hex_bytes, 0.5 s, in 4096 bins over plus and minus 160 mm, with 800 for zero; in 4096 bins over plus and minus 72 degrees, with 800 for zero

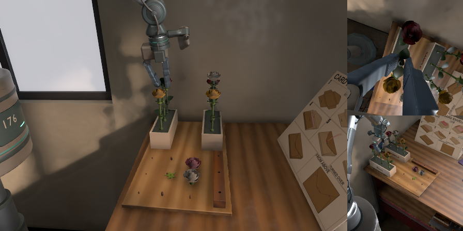R -39 263 853, 8 98 17, 100 -7 -6, 17. Base. Camera 1302, -2 41 91, 100 4 0

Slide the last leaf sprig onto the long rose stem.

8018018137FB7D47FCD64800800800
